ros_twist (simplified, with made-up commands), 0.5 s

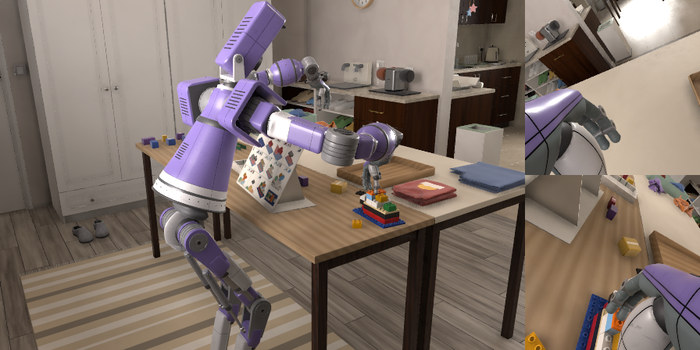R 450 -315 928, -1 -9 -100, 33 94 -9, 52, tips 15 15 124, 23 82 125, 6 82 125, -10 41 65. L 702 289 1115, 0 0 -100, -91 -41 0, 43, tips 15 -17 124, 24 -75 125, 6 -75 125, -10 -40 66. Base. Camera -703 -1502 1498, 49 82 -30, 86 -52 -3

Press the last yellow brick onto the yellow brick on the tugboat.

right_twist: {linear: {x: -0.120, y: -0.017, z: -0.124}, angular: {x: 0.13, y: -0.05, z: -0.63}}
right_gripper: {position: 0.042}
right_thumb: {thumb_x: -0.001, thumb_y: 0.001, thumb_z: 0.000}
right_index: {index_x: 0.000, index_y: -0.005, index_z: 0.000}
right_middle: {middle_x: 0.000, middle_y: -0.007, middle_z: 0.000}
right_ring: {ring_x: 0.000, ring_y: 0.001, ring_z: 0.002}
left_twist: {linear: {x: 0.000, y: 0.000, z: 0.000}, angular: {x: 0.00, y: 0.00, z: 0.00}}
left_gripper: {position: 0.043}
left_thumb: {thumb_x: 0.000, thumb_y: 0.000, thumb_z: 0.000}
left_index: {index_x: 0.000, index_y: 0.000, index_z: 0.000}
left_middle: {middle_x: 0.000, middle_y: 0.000, middle_z: 0.000}
left_ring: {ring_x: 0.000, ring_y: 0.000, ring_z: 0.000}
cmd_vel: {linear: {x: 0.000, y: 0.000}, angular: {z: 0.000}}
